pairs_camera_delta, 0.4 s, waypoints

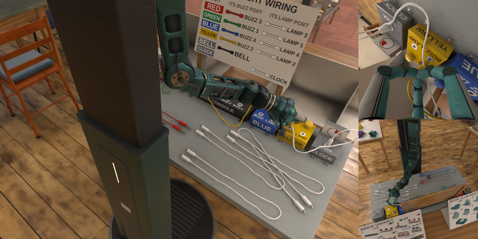R 426 -1 987, 68 32 66, -61 -27 75, 0, tips 0 -9 137, 5 3 134, -8 5 138. Base. Camera 781, 1 -71 -70

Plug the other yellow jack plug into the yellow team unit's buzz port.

position x=-3 y=+12 z=+11 rotation rx=-0.2 ry=-0.4 rz=+0.5 grip=+12 thumb thumb_x=+0 thumb_y=+20 thumb_z=-17 index index_x=-17 index_y=-10 index_z=-18 middle middle_x=+25 middle_y=-15 middle_z=-26 | base forward=+0 left=+0 turn_left=+0.0
